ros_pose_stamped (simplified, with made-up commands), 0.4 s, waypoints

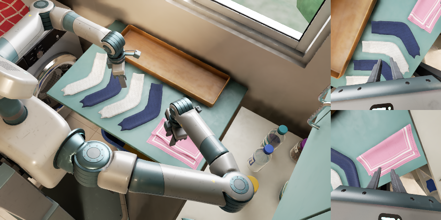R 402 -336 932, -7 6 -100, -64 -77 0, 35. L 507 -23 972, 2 -9 -100, -80 -60 4, 29. Base. Camera -98 -544 2205, 42 21 -88, 53 -85 5
right_pose: {position: {x: 0.4019, y: -0.3363, z: 0.9315}, orientation: {x: -0.940, y: 0.339, z: 0.041, w: 0.016}}
right_gripper: {position: 0.0348}
left_pose: {position: {x: 0.5074, y: -0.0231, z: 0.9721}, orientation: {x: 0.893, y: -0.447, z: 0.030, w: 0.037}}
left_gripper: {position: 0.0290}
base: {forward: 0.0000, left: 0.0000, turn_left: 0.000}

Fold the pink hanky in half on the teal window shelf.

right_pose: {position: {x: 0.3987, y: -0.4059, z: 0.9310}, orientation: {x: -0.824, y: 0.562, z: 0.067, w: 0.040}}
right_gripper: {position: 0.0318}
left_pose: {position: {x: 0.4459, y: -0.1741, z: 0.9527}, orientation: {x: 0.796, y: -0.600, z: 0.050, w: 0.065}}
base: {forward: -0.0002, left: 0.0000, turn_left: 0.000}
